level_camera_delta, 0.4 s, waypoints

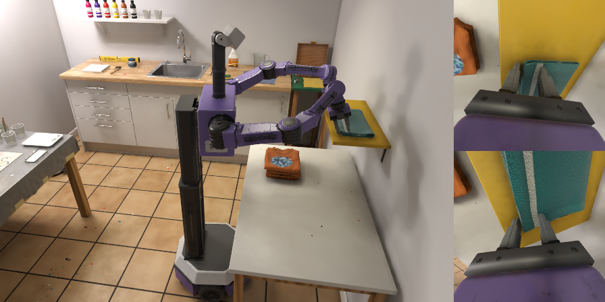R 562 707 1330, 34 94 -5, 93 -35 -14, 38. L 601 709 1589, 34 94 -5, 93 -35 -14, 38. Base. Camera 1094, 0 53 85, 100 0 0

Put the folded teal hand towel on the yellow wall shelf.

R492493501500500500512 L492493501500500500512 B500500500
